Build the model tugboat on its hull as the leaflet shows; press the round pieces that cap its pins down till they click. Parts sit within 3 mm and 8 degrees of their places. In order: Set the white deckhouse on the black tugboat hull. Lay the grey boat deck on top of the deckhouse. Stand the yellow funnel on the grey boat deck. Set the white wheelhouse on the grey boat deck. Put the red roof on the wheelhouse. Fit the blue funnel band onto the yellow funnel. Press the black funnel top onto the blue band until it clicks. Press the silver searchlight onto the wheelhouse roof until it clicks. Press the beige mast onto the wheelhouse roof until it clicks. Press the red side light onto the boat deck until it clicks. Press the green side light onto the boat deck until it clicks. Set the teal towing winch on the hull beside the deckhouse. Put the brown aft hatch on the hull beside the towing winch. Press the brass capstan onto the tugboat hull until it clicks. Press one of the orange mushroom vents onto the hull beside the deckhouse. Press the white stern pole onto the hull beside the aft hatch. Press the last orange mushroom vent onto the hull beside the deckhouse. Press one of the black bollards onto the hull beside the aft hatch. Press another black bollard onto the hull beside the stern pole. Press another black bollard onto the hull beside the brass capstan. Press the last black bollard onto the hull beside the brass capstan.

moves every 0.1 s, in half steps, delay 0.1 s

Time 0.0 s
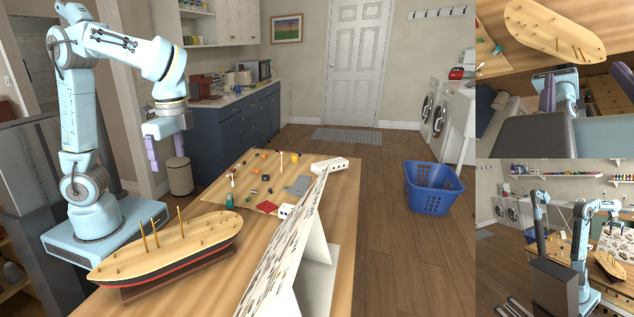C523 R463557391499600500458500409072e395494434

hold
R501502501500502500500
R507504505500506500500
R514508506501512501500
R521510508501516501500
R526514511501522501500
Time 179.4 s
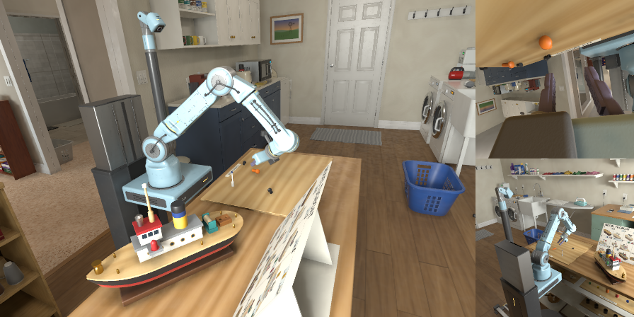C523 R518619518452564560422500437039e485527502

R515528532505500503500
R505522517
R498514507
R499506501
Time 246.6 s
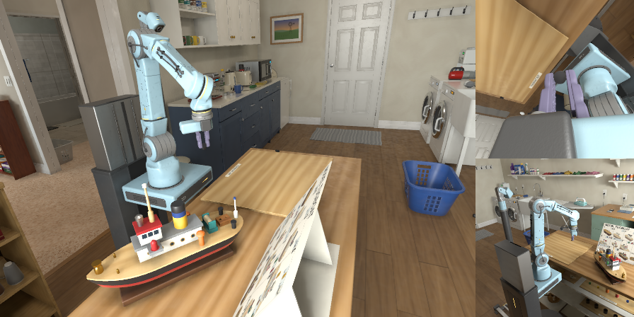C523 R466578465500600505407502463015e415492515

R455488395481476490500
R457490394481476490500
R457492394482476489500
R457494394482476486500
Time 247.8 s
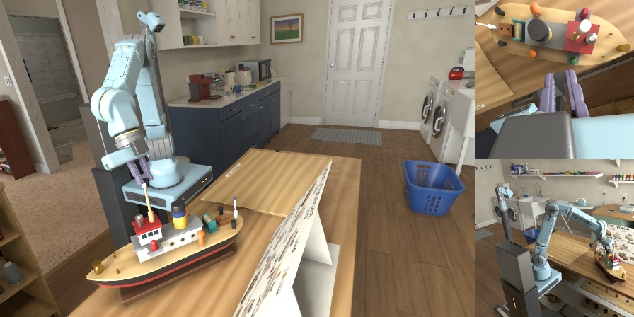C523 R437577398533592477438503421015e417497487

R459524397488478481500
R461530401490478482500
R463544410490480482500
R470562425491484484500
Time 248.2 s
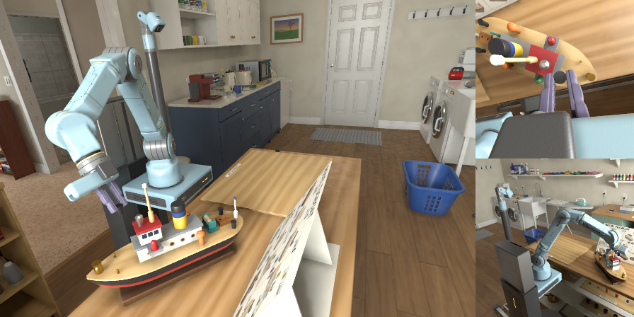C523 R428583377548585477452503412015e411506467

R480576448494488490500
R492584475
R499582493
R501566499
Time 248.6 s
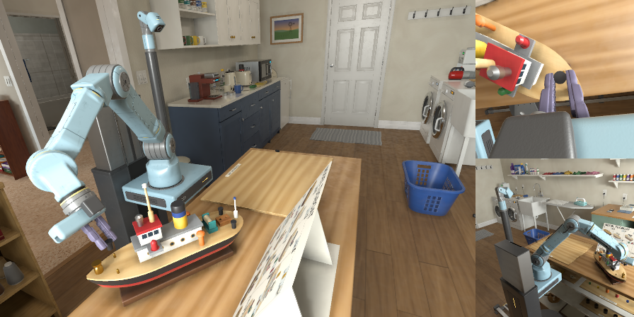C523 R424599368554581478459503409015e404518452

R503550500
R501534499
R500518500
R500508500
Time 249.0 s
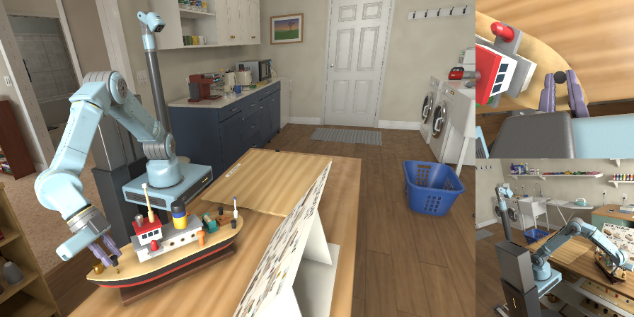C523 R424609368554581478459503409015e403522448

hold
hold
hold
R500504500501500499500
R501508499503500500500
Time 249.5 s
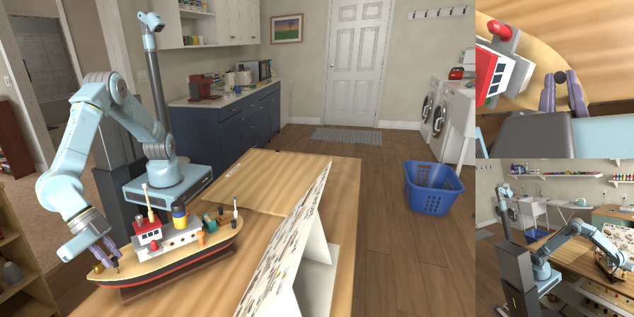C523 R424609368554581478459503409015e403522447

R501510499
R501508499
R500508500
R500508500
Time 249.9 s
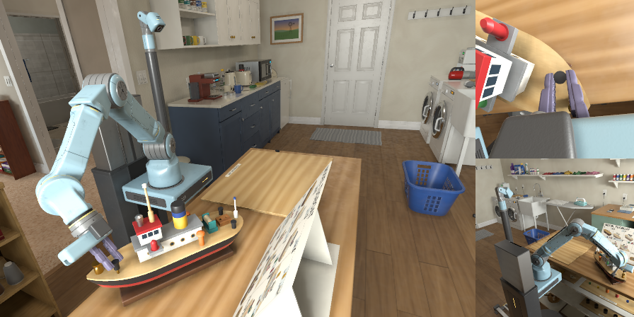C523 R424611368554581479459504409015e403524446

R500510500
R500514500
R500516500
R501516499503500500500
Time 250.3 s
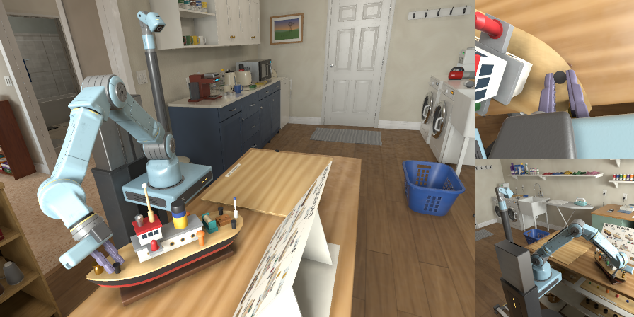C523 R424614368554581479459504409015e403524445

R503516500
R504522499
hold
hold
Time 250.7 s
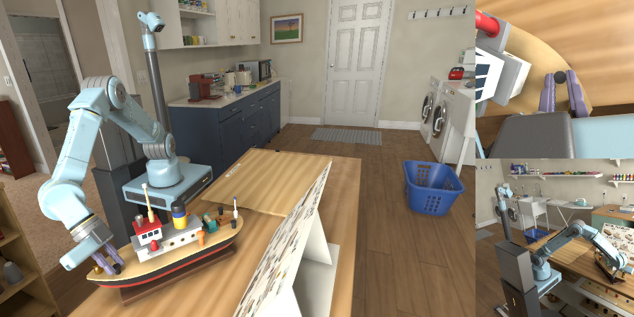C523 R424614368555581478458504409015e402525445

R503512500
R501504501500500500500
R501500501
R500496503
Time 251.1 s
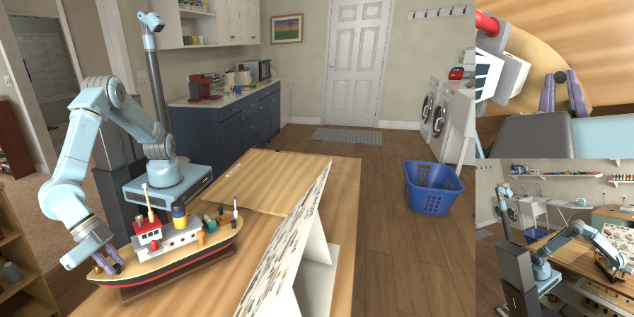C523 R424614368555581478458503409015e402525445

hold
hold
R499496501499500499510
hold
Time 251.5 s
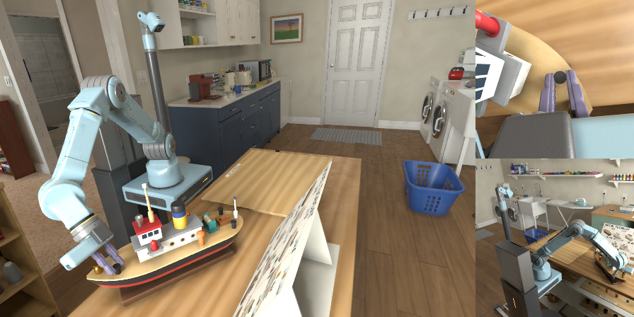C523 R424614368555581478459503409015e402525445

R499496501
hold
R499496501
R498486504
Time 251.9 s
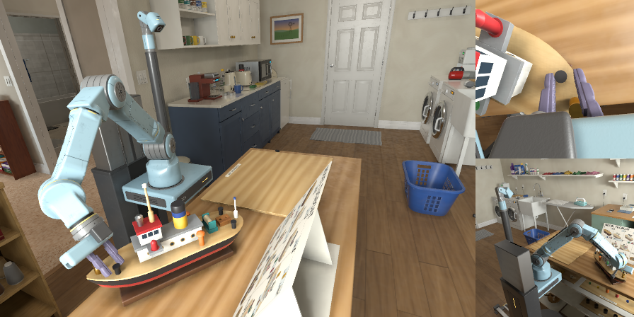C523 R424613368555580478459503409025e402524446

R497472505
R496456504
R496438501
R499422501
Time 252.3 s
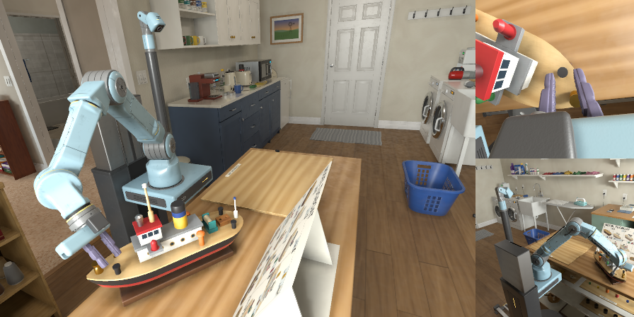C523 R423606369555580478458503409025e402521448

R499406501
R499394501
R500390500
R503390500
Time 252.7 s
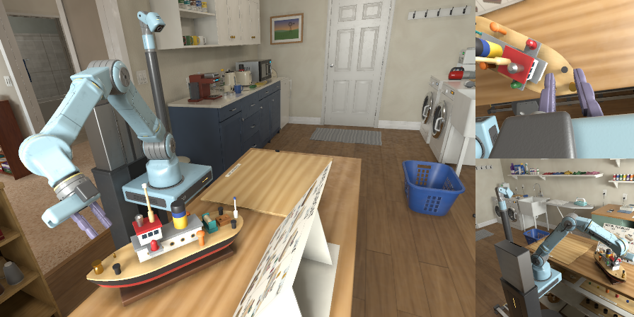C523 R423585369555580477458503409025e404515455

R510400518501494501500
R524420548503486503500
R538440573502478506500
R547460589501472507500
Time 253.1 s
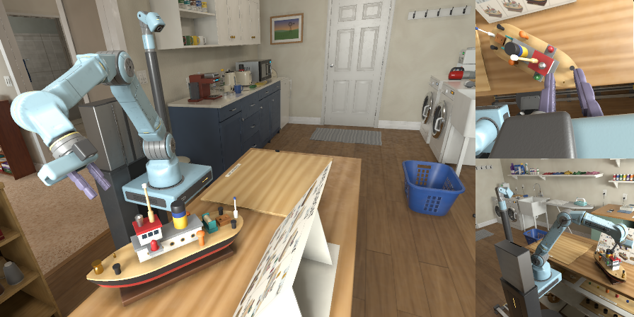C523 R427565376555582482464503407025e405509463

R552476598501468507500
R553484602502466509500
R552490601502466509506
R552496601501466507500
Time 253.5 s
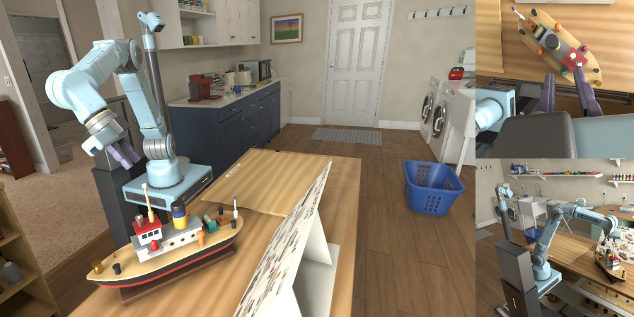C523 R438560397552585496487503401025e409501478

R552500601499468508500
R552504601499468508500
R553506602499468508500
R552508601499468508500
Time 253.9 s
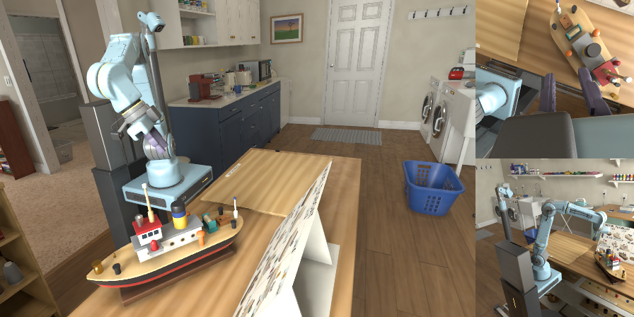C523 R449560419547588508511502401031e412495492

R551510599498468507500
R551512599498468507500
R551514599498468507500
R549516598497468508500
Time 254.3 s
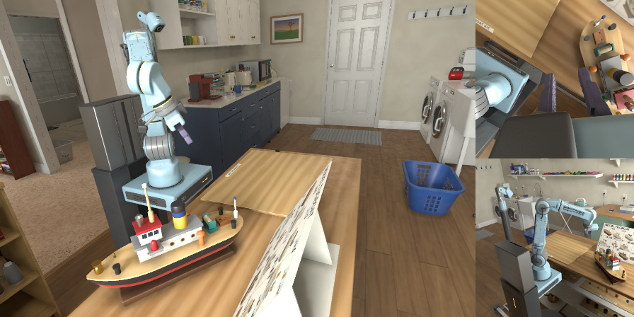C523 R461562441539591517535502406031e414492505

R549518598495468507500
R551520597495468507500
R551522597497468505500
R550524595497470505500
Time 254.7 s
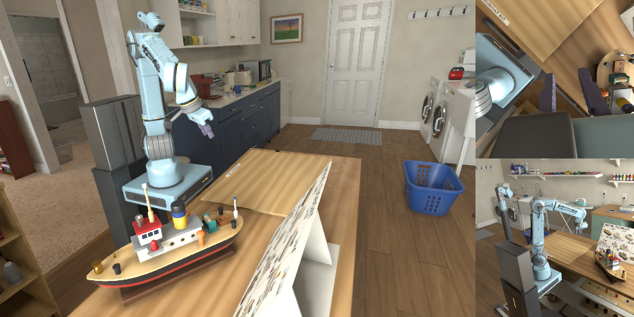C523 R472566462529593522556502417031e414491514

R548524596494470505500
R550524595494470505500
R551526597496468504500
R550530595496468504500
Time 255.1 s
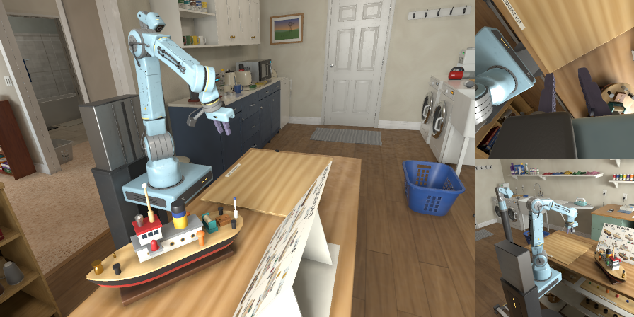C523 R483572483520595524574502433031e414491519

R550530595493470504500
R548530594493470504500
R548532594494470502500
R550534592494470502500
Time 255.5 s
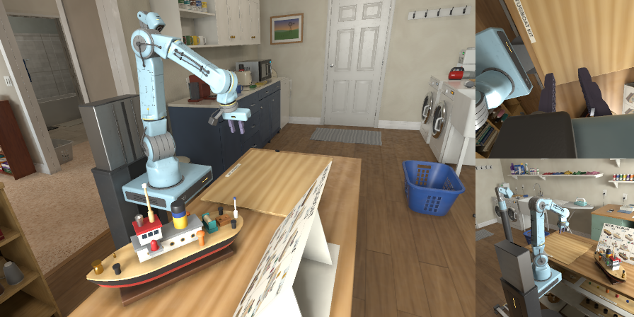C523 R494579504511597523588501452031e418492517

R548534591494470502500
R548536591493472501500
R548536591493472501500
R548538591493470501500e582526472
